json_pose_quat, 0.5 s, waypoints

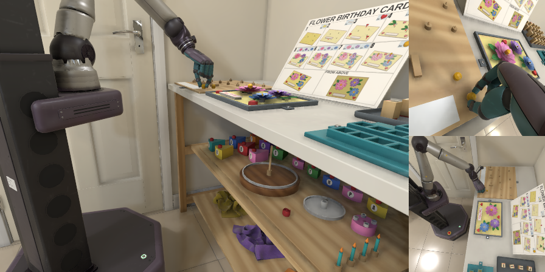R 443 -206 810, 0 0 -100, 12 -99 0, 5, tips 15 32 124, 16 60 126, 7 44 66, -10 41 59, -21 40 53. Base. Camera -352 -697 901, 81 50 -31, 52 -85 0
{"arm": {"position": [0.443, -0.206, 0.810], "rotation": [0.001, -0.998, -0.062, -0.002], "gripper": 0.005, "thumb": [0.015, 0.032, 0.124], "index": [0.016, 0.060, 0.126], "middle": [0.007, 0.044, 0.066], "ring": [-0.010, 0.041, 0.059], "little": [-0.021, 0.040, 0.053]}, "base": [0.000, 0.000, 0.000]}

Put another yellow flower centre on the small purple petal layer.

{"arm": {"position": [0.434, -0.239, 0.849], "rotation": [0.000, -0.996, -0.085, -0.002], "gripper": 0.000, "thumb": [0.016, 0.037, 0.123], "index": [0.017, 0.055, 0.125], "middle": [0.007, 0.044, 0.068], "ring": [-0.011, 0.042, 0.060], "little": [-0.021, 0.041, 0.054]}}
